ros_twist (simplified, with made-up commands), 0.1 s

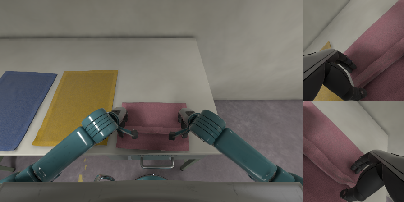R 349 -126 832, -12 0 -99, 99 0 -12, 56, tips 15 11 125, 21 82 126, 4 82 126. L 354 116 832, -11 0 -99, -99 0 11, 56, tips 15 -11 124, 21 -82 126, 4 -82 126. Base. Head 0 57. Camera 129 0 1375, 54 0 -84, 0 -100 0

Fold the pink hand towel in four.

right_twist: {linear: {x: -0.016, y: -0.001, z: -0.019}, angular: {x: 0.00, y: -0.24, z: 0.00}}
right_gripper: {position: 0.056}
right_thumb: {thumb_x: 0.000, thumb_y: 0.000, thumb_z: 0.000}
right_index: {index_x: 0.000, index_y: 0.000, index_z: 0.000}
right_middle: {middle_x: 0.000, middle_y: 0.000, middle_z: 0.000}
left_twist: {linear: {x: -0.017, y: -0.002, z: -0.026}, angular: {x: -0.01, y: -0.22, z: 0.00}}
left_gripper: {position: 0.056}
left_thumb: {thumb_x: 0.000, thumb_y: 0.000, thumb_z: 0.000}
left_index: {index_x: 0.000, index_y: 0.000, index_z: 0.000}
left_middle: {middle_x: 0.000, middle_y: 0.000, middle_z: 0.000}
cmd_vel: {linear: {x: 0.000, y: 0.000}, angular: {z: 0.00}}
head: {pan: 0.00, tilt: 0.00}
